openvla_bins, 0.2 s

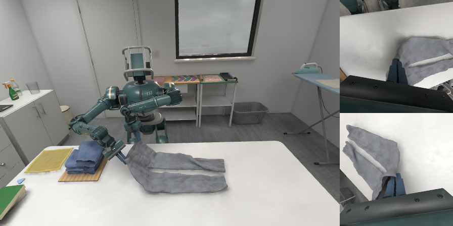R -242 266 923, 54 78 33, -69 63 -36, 2. L -204 168 1099, 29 89 35, 87 -9 -49, 2. Base. Camera 803, -4 -89 -46

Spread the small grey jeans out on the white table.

143 126 130 128 122 125 3 138 126 131 127 123 125 0 131 126 122
